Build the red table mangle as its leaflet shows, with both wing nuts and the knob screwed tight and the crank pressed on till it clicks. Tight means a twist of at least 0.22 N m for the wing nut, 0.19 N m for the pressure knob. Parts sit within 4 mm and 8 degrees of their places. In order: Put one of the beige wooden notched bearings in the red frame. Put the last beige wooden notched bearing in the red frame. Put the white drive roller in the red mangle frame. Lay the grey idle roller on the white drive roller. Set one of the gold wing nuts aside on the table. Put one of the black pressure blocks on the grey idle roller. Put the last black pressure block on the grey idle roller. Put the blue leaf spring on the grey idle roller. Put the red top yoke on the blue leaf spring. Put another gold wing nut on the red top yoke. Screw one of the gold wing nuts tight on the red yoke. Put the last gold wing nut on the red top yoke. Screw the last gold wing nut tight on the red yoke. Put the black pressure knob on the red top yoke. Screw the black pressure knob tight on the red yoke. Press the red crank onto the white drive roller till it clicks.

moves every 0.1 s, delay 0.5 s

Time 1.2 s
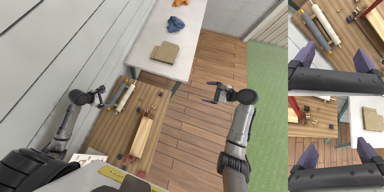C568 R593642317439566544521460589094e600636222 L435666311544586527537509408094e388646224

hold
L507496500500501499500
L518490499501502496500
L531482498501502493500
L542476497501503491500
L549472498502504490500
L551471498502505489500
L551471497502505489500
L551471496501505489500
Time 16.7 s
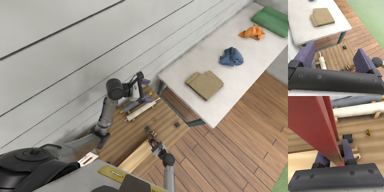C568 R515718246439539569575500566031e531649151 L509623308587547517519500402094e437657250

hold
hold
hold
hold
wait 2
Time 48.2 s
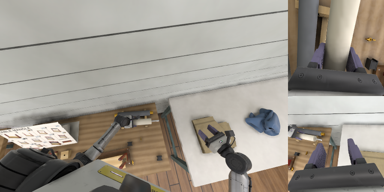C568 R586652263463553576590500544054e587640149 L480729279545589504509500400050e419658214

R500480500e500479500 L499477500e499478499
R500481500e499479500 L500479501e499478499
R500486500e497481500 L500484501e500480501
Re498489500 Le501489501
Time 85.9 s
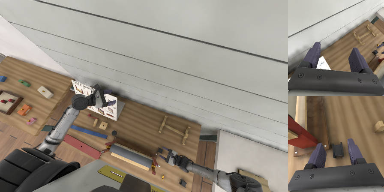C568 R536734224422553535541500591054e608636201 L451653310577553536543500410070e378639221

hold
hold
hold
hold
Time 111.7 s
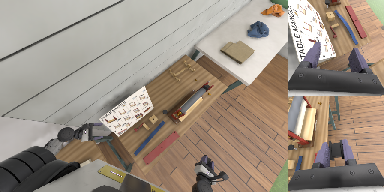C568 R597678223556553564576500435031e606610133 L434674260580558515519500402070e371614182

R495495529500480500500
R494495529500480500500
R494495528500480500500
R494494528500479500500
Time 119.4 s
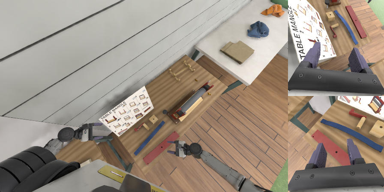C568 R542707233417555500500499600051e620623191 L434674260580558515519500402070e371614182

R470512505500480500500
R469511510500480500500
R469511514500480499500e465515543
R468511519500481499500e460513545
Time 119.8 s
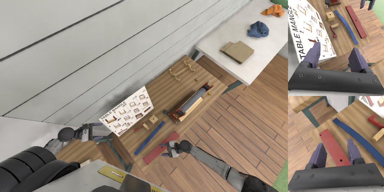C568 R530712229421556477472499596051e613630202 L434674260580558515519500402070e371614182

R470511521500482499500
R475508517500485499500
R482506513501489500500
R491503507
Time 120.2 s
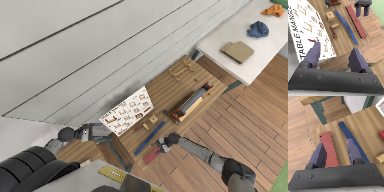C568 R519716231429556457448499586051e604636213 L434674260580558515519500402070e371614182

R497501502500498500500
hold
hold
R503506503503501497500
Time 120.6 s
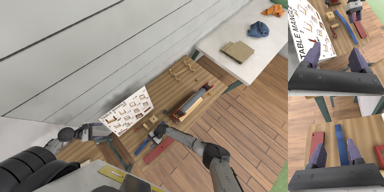C568 R507720239442557442429500571051e587641230 L433674260580558515519500402070e371614182

R506513506506500494500
R509519509509500491500
R510523512511500489500
R512524512511500488500
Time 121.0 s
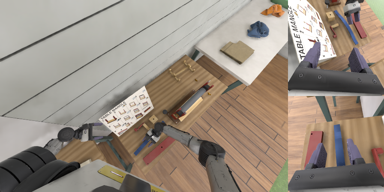C568 R506721240444557440427500568051e583642232 L434674260580558515519500402070e371614182

R511523511511500489500
R508519509509500492500e494499506
R505517505506500495500e493501505
R503517503503500497500
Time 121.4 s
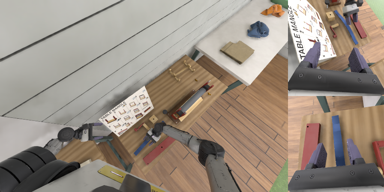C568 R508727243450568446427500568051e582641233 L434674260580558515519500402070e371614182

R501518501
R500518500
R500516500
R500510500
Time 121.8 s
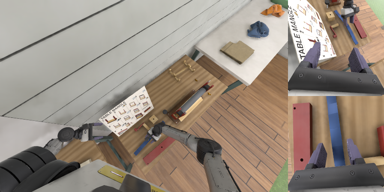C568 R512736247460580456427500568051e580641235 L434674260580558515519500402070e371614182

hold
hold
hold
R500500500500500500460
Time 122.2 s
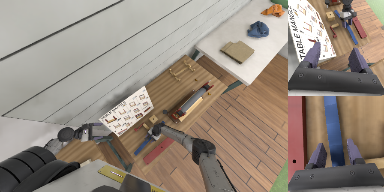C568 R513743248461582458427500568051e575643235 L434674260580558515519500402070e371614182

R500500500500500500460
R500500501500500500460
hold
R500500500
R500500500500500500460
R500500500500500500464
hold
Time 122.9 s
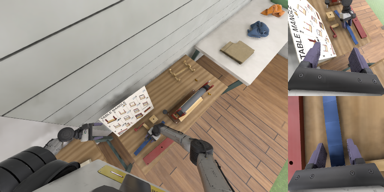C568 R513745248461582458427500568051e572645234 L434674260580558515519500402070e371614182

hold
hold
hold
hold
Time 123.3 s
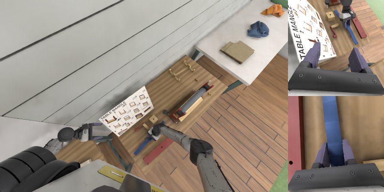C568 R513745248461582458427500568030e572645234 L434674260580558515519500402070e371614182

R500489500
R501477500
R504468503500498500500
R507465506499495500500e523481513
R511461512499490500500e520477519
R516458517500485500500e519474522
R519456519500481500500e517473523
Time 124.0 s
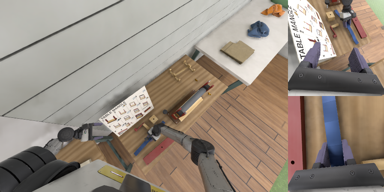C568 R513740248461582458427500568030e577643235 L433674260580558515519500402070e371614182

R520454520499480500500e515472524
R520455521499481500500e513471523
R522458522500481500500e511471521
R522461522500481500500e508472520
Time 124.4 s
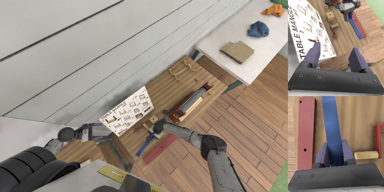C568 R516727251466582454420501560030e584637240 L433674260580558515519500402070e371614182

R521463522499481500500e506473519
R521464523499481500500e504474518
R522466523500481500500e504474516
R522469524500481500500e503475514
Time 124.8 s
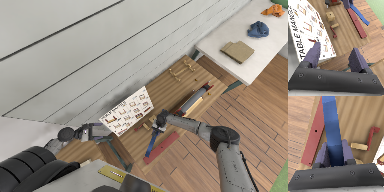C568 R524709259480582446407501536030e590625249 L434674260580558515519500402070e371614182

R522471523500481500500e501476514
R522472524500481500500e500477513
R522474524500481500500e500477512
R522476525500481500500
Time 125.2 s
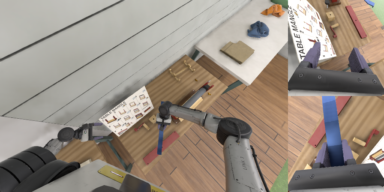C568 R534693269496582442400501508030e593613257 L434674260580558515519500402070e371614182

R523478525500481500500
R523480525500481500500
R523481525500481500500
R522483525500481500500
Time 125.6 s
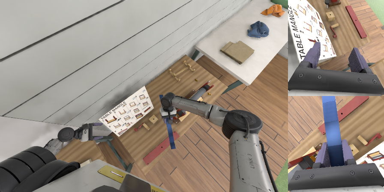C568 R543681279512582444402501480030e594603263 L434674260580558515519500402070e371614182

R522484525501481499500
R522486526501481500500e498482507
R522487526500481500500
R523488526500482500500
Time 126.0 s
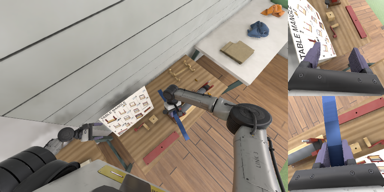C568 R552673289527582449412500453030e594595267 L434674260580558515519500402070e371614182

R522489526500482500500
R522491525500481500500
R521492526501481500500
R521494526501481500500
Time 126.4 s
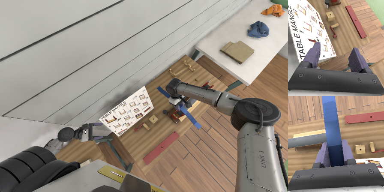C568 R561667300540582459429500430030e593587270 L434674260580558515519500402070e371614182

R522495526500481500500e499490503
R521496526500481499500
R520496526500481500500
R520498525500481500500
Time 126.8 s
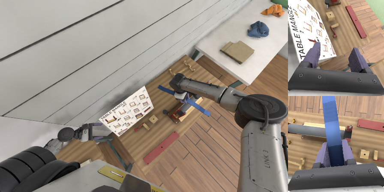C568 R571663311550582472451500413030e593583271 L434674260580558515519500402070e371614182

R520499525501481500500
R520500525501482500500
R519500525500482500500
R520502525500481500500e500500501
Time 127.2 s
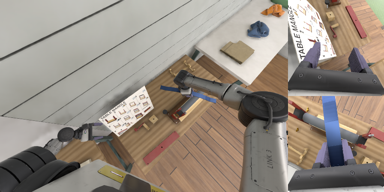C568 R579661322556582487477500403030e593579272 L434674260580558515519500402070e371614182

R519503525501481500500
R518503525501481500500
R518504524500481500500e505511494
R518505523500481500500e505514494
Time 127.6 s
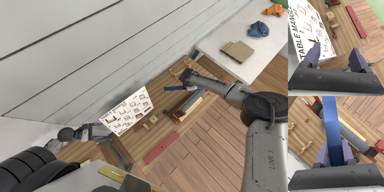C568 R588661333557582503505500400030e594578271 L434674260580558515519500402070e371614182

R518506522500482500500e502512496
R517505523501482500500e499509499
R515505522501483500500e497509500
R512504517501486500500e497507500
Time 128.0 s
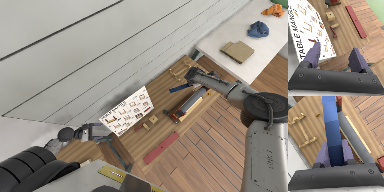C568 R595662343554582519533500406030e594579271 L434674260580558515519500402070e371614182

R508503512500490501500
R504501506500495501500
hold
hold
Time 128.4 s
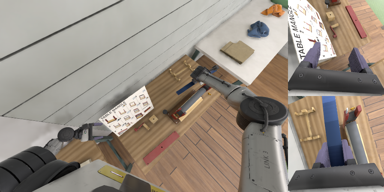C568 R603665353547582533558500418030e595584269 L434674260580558515519500402070e371614182

hold
R500500490
R500502477
R500504463
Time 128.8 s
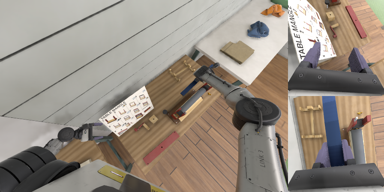C568 R606667357542582539567500426030e593587269 L434674260580558515519500402070e371614182

R499505455
R498506451e536496470
R498507452e531501471
R499509462
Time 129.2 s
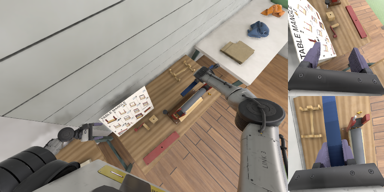C568 R606667355542582539567500426030e595586269 L433674260580558515519500402070e371614182

R499512474500501500500
R499518487
R499522495
R500519499
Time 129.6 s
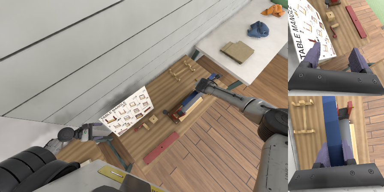C568 R605669336542582539567501426030e609582259 L434674260580557515519500402070e371614182

R500514500
R500510500
R500509501
R499505500
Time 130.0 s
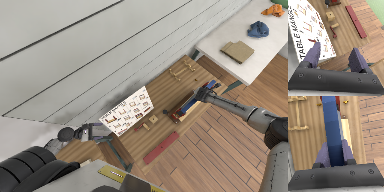C568 R605675327543582539567501425030e615585253 L434674260580558515519500402070e371614182

hold
R501499500
hold
R500500500
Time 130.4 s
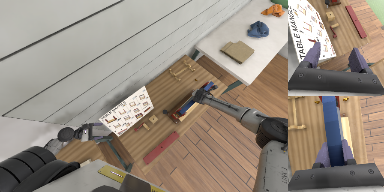C568 R605681327543581539566501425030e613590253 L434674260580558515519500402070e371614182

R500506500
R500513500
R500515500
R500513500
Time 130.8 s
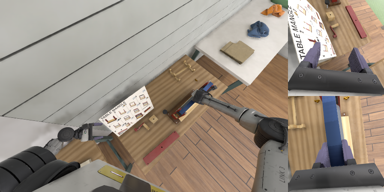C568 R605683326542582539567501426030e612591253 L434674260580558515519500402070e371614182

R500511500
R500509499
R500505499
hold
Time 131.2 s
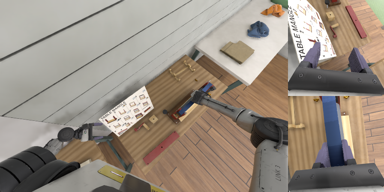C568 R605687327543582539567501426030e611593254 L434674260580558515519500402070e371614182

hold
R501499500500500499522
hold
hold
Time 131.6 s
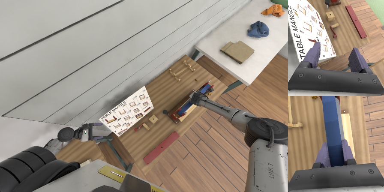C568 R605692326542582539567501426030e609597254 L433674260580558515519500402070e371614182

hold
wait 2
R499501500
hold
hold
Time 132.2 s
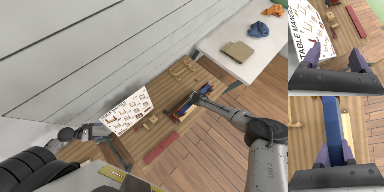C568 R605692326543582539567500426033e608597254 L434674260580558515519500402070e371614182

R500492500
R500482500
R499470496
R495463488e518471493
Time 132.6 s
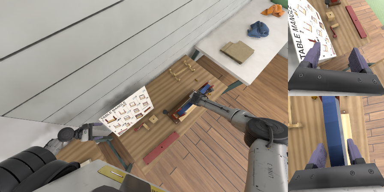C568 R605692326543582539567500426052e608597254 L434674260580558515519500402070e371614182

R490465476
R485474465
R481483456
R480487454
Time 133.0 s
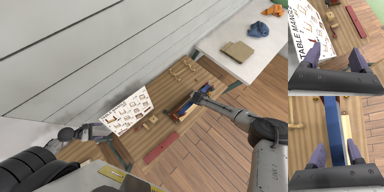C568 R605687326543581539567500426052e610595254 L434674260580558515519500402070e371614182

R480491453
R479495452
R478500452
R479504452e508516479
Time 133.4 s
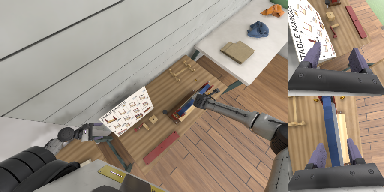C568 R599673313543581539567500426052e620583246 L434674260580557515519500402070e371614182

R480507452
R480510452
R480514457
R482517459e498527484
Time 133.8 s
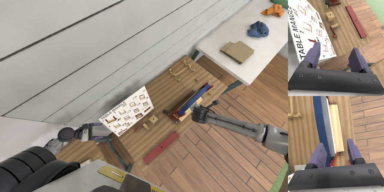C568 R592670295543581539567500426052e625583240 L434674260580557515519500402070e371614182

R485516466e498527482
R489513474
R494507487
hold
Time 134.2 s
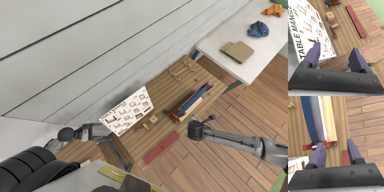C568 R584673275543581539567500426052e627589232 L434674260580558515519500402070e371614182

hold
R500501500
hold
B495503500
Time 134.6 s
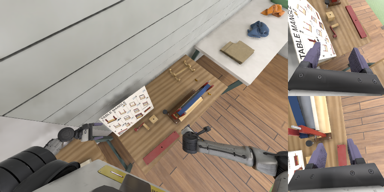C568 R578679262543581539567500426052e627600226 L434674260580558515519500402070e371614182

B482509500
B468517500
B460522500
B459522500
B467518500
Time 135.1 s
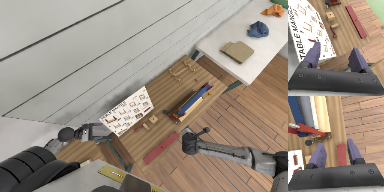C568 R578679262543581539567500426052e626600226 L434674260580558515519500402070e371614182

B481511500
hold
hold
hold
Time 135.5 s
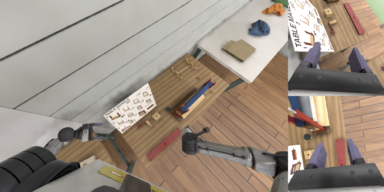C568 R578680262543582539567500426052e625600224 L433674260580558515519500402070e370614181

hold
hold
hold
R500502500500500500527
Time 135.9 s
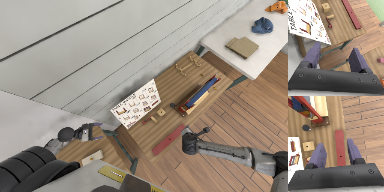C568 R578680262543582539567500426052e627600226 L433674260580558515519500402070e371614182

R497512498502501498500
R494524496504501496500
R490537493505501493500
R488546491507502492500
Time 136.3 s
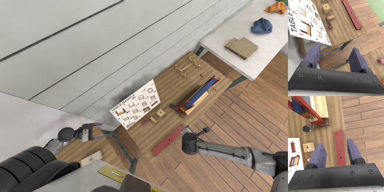C568 R578679262543582539567500426052e626600226 L434674260580558515519500402070e371614182

R486550490508502491500
R485551489508502491500e464549494
R486550489507502491500e462547490
R487548489506503491500e461541492
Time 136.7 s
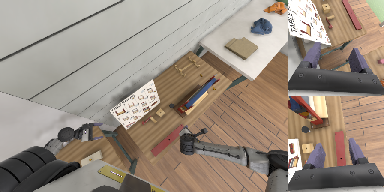C568 R577684261546579541566500425063e624605227 L434674260580558515519500402070e371614182

R489538492506502493500e465531496
R492526495504501495500
R497513497
R499504499
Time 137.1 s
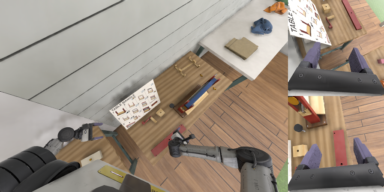C568 R572705257556568547564500423079e610624228 L434674260580558515519500402070e371614182

hold
R500500500
R499502499
R496508497498500503500
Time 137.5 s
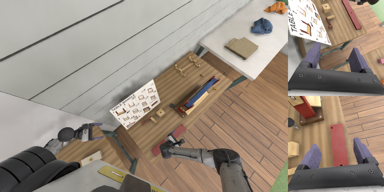C568 R567721254564558550562500421079e596638225 L433674260580558515519500402070e371614182

R491517494495500507500
R486526491492500511500
R484530489491500512500
R486527490492500511500
